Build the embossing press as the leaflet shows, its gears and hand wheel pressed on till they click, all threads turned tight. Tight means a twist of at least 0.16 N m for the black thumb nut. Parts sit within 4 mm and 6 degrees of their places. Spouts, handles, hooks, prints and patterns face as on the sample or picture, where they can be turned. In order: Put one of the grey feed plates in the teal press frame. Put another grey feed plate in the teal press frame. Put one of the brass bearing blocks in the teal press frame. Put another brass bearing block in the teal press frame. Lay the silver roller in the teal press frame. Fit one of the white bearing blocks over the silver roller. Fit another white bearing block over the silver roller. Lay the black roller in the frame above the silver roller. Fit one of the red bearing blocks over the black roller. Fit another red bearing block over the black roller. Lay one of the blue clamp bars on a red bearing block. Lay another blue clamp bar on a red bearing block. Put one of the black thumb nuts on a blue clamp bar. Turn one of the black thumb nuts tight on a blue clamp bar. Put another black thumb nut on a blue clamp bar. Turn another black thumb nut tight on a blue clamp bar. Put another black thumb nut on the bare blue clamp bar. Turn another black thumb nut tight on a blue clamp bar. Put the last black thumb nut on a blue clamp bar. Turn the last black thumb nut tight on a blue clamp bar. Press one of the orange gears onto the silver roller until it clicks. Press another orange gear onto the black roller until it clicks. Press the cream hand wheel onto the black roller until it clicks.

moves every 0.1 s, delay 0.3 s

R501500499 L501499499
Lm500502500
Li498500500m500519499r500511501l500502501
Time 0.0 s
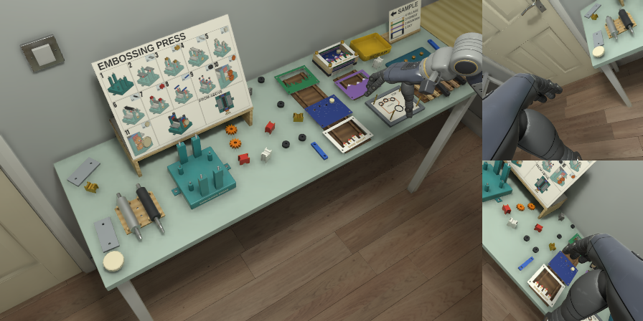C554 R594695442500600500425500567096t515488623i521606624m504606625r487607622l472604602e674693420 L457698286500600500575500434096t515512623i521394624m504394625r487393622l472396602e516699227

R501499500 Li496500500m500544485r500542494l502524507
Li495500500m502554462r502563467l506554496
Lm502539457r503549448l507560468
Li498500500m502516470l505537455
Ll501510466
Lm500501494
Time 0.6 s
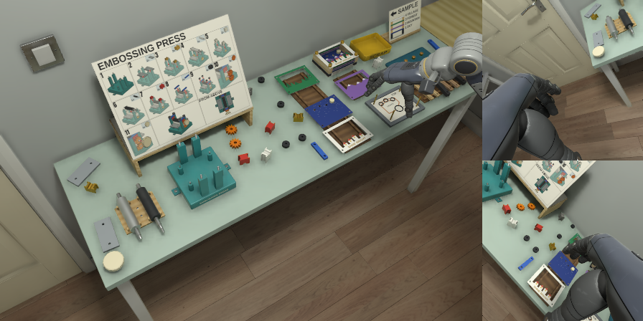C554 R594695442500600500425500567096t515488623i521606624m504606625r487607622l472604602e674693420 L457698286500600500575500434080t515512623i517394624m504440608r488439612l474425609e516699227

Lm500500496r500500498l500498495
Lr500499496l501499497 B502501499
B508503497
Lr500500498l500500499 B516506493
Lr500500499 B523510490
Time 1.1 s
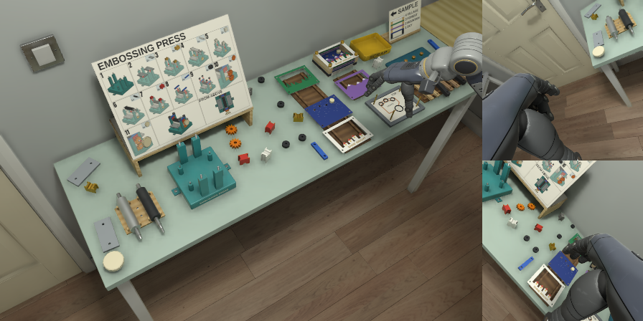C554 R594695442500600500425500567096t515488623i521606624m504606625r487607622l472604602e674693420 L457698286500600500575500434072t515512623i515395624m506456576r490460570l478461562e516699227

B531513487
B538515484
B543517481
B548519479
B552521477
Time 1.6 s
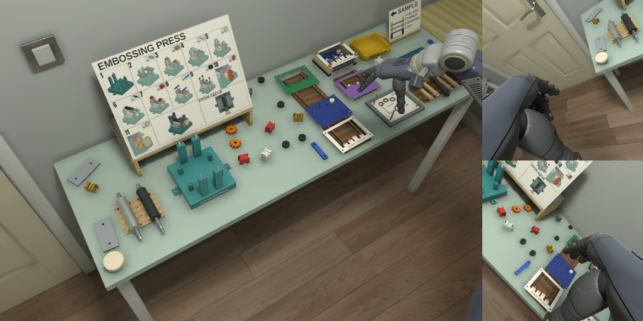C554 R589695447500600500427500569096t515488623i521606624m504606625r487607622l472604602e668693422 L447697294500600500573500431072t515512623i515394624m506456575r490460566l479461560e503699234

B555522476
B558523475
B560523474
B560523474
B559523475
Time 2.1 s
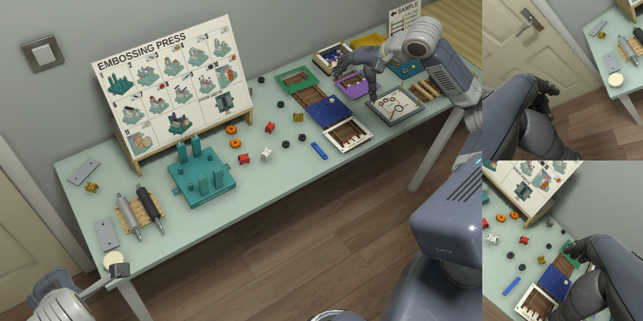C554 R574695460500600500433500574096t515488623i521606624m504606625r487607622l472604602e651693428 L420698320500600500567500426072t515512623i515394624m506456575r490460566l479461560e471699255

B557522475
L502499499 B554521476
B550520478
B545519481
B540516483
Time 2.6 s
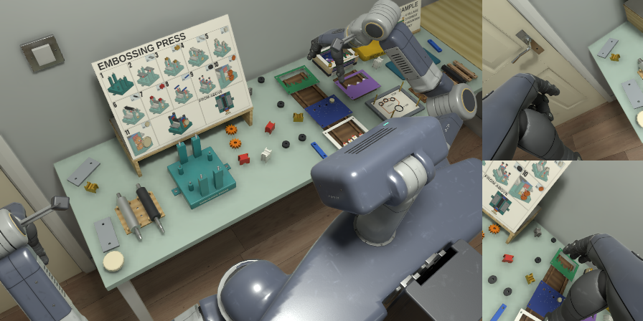C554 R557695477500600500441500581096t515488623i521606624m504606625r487607622l472604602e631693438 L390698353500600500559500419072t515512623i515394624m506456575r490460566l479461560e435699284

B534514485
B527511488
B520508491
B512505494
B505502498
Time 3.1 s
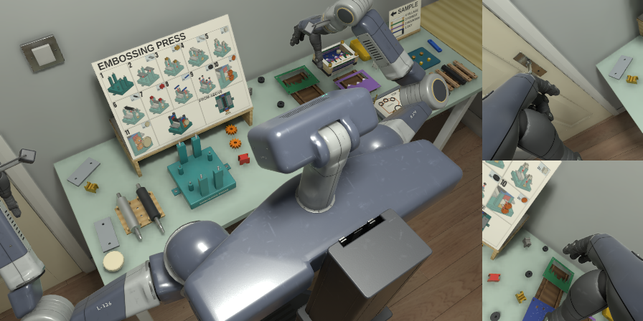C554 R546695491500600500447500585096t515488623i521606624m504606625r487607622l472604602e617693447 L370698379500600500553499415072t515512623i515394624m506456575r490460566l479461560e410699307

hold
hold
hold
hold
hold
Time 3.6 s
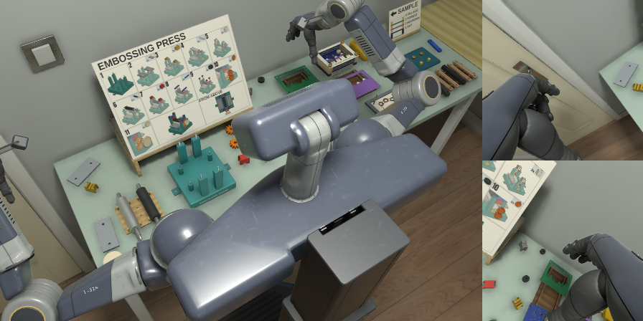C554 R544695494500600500449500586096t515488623i521606624m504606625r487607622l472604602e614693449 L366698386500600500552500414072t515512623i515394624m506456575r490460566l479461560e405699313

hold
hold
hold
L502503503500499500500t500492502i500508502
L502509508500498500500t500488501i500511501
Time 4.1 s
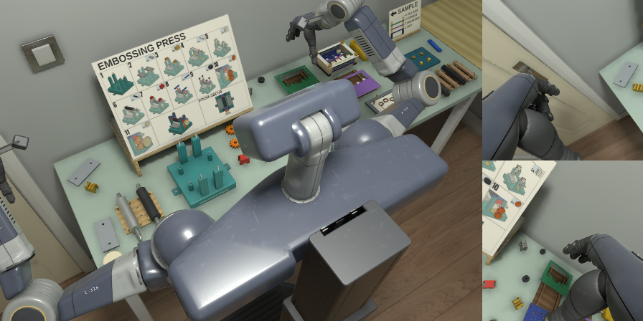C554 R544695495500600500448500586096t515488623i521606624m504606625r487607622l472604602e613693449 L366698386500600500552500414072t515512623i515394624m506456575r490460566l479461560e405699313

R500500500 L503518516500496500500t500489501i500512501
L504527523500495500500t500491498i500512493
L505535531500493500500t500491493i500512488
L506541536500491500500t500490488i500505492e499518517
L507544538500491501500t500496494i500502494e500519518
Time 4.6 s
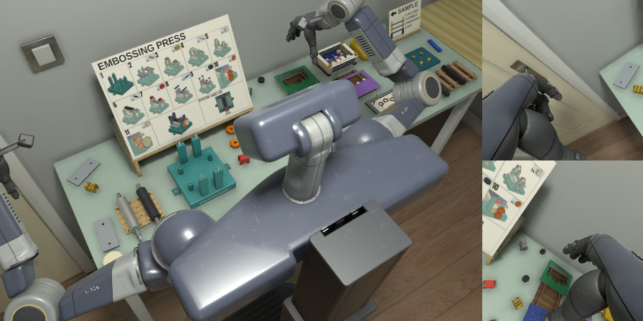C554 R544695495500600500449500586096t515488623i521606624m504606625r487607622l472604602e613693449 L367702390500600500555499416055t515501625i515406625m506456575r490460566l479461560e404701315

L507544539501491501500t500497495i500500499e500519522
L507544539501490500500t498499498i500501498e501519525
L506545539500490500500t498499497e502518528
L506545539500491501500t500500498e503516530
L506545539500491501500t501500499e504515531
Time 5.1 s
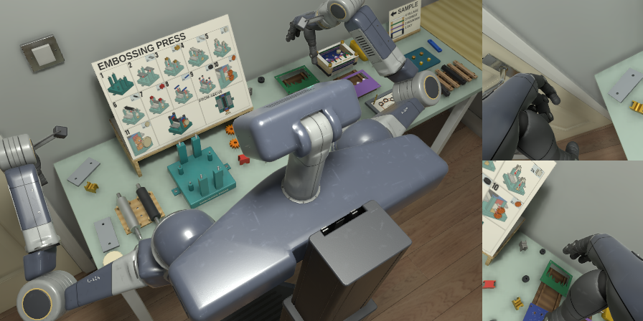C554 R544695495500600500449500586096t515488623i521606624m504606625r487607622l472604602e613693449 L370725410500600500567500426038t516490615i515418614m506456575r490460566l479461560e404712324

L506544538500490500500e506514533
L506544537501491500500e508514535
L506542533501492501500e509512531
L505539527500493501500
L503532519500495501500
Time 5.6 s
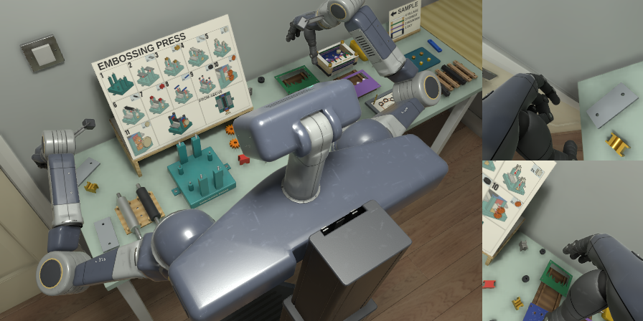C554 R544695495500600500449500586096t515488623i521606624m504606625r487607622l472604602e613693449 L373750432501600499579499439036t515489612i515418613m506456575r490460566l479461560e406720341

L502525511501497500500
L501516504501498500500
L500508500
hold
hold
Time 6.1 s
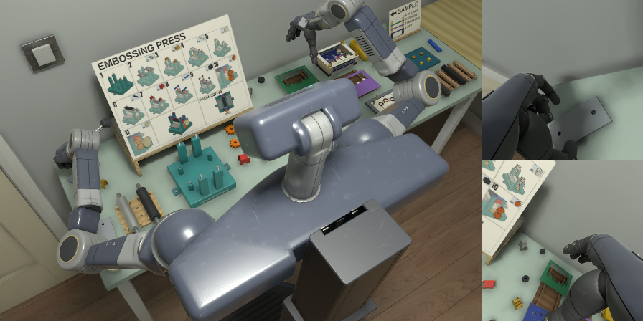C554 R544695495500600500449500586096t515488623i521606624m504606625r487607622l472604602e614693449 L375770446500600500586500448036t515488612i515418613m506456575r490460566l479461560e411726354

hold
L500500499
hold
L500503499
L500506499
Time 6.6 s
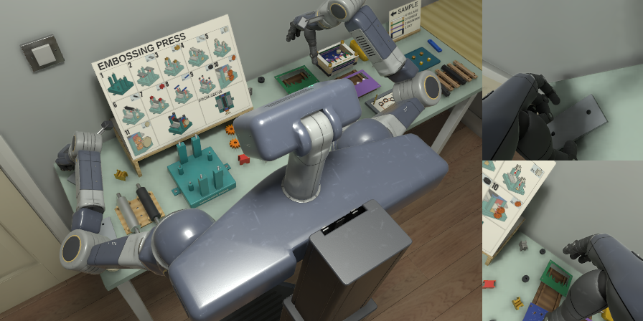C554 R544695495500600500449500586096t515488623i521606624m504606625r487607622l472604602e614693449 L375772446500600500586500449036t515488612i515418613m506456575r490460566l479461560e411727354

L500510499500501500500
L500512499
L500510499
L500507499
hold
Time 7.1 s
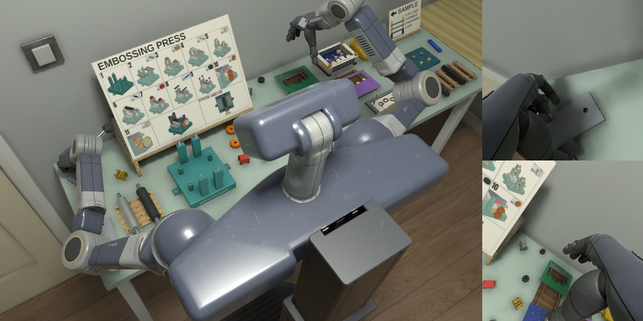C554 R544695495500600500449500586096t515488623i521606624m504606625r487607622l472604602e614693449 L375776446500600500586500448036t515488612i515418613m506456575r490460566l479461560e412728354

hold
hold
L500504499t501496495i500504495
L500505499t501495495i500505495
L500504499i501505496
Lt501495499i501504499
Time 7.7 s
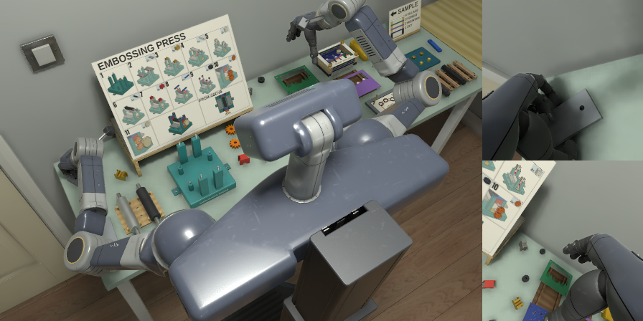C554 R544695495500600500449500586096t515488623i521606624m504606625r487607622l472604602e613693449 L375778446500600500586500448036t515488612i515418613m506456575r490460566l479461560e413729354

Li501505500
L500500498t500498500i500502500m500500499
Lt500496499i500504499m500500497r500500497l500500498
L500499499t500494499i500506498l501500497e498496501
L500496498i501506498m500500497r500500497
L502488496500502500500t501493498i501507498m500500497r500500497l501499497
